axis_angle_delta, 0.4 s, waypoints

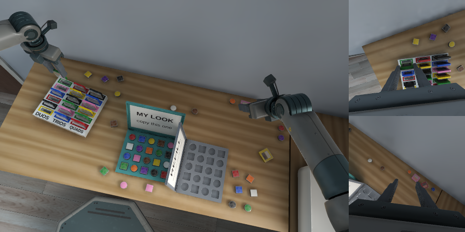R 657 -540 216, 44 10 -89, 40 -91 9, 62. L 717 237 117, 1 0 -100, -23 -97 0, 45. Camera 251 -254 978, 38 -2 -93, 14 -99 7

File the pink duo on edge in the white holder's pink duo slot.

right position: 5.6 -4.8 -9.9; rotation: 0.15 0.09 -0.98 20.2
left position: 0.1 0.1 -0.1; rotation: -0.34 0.90 0.28 0.1; gripper: 3.9
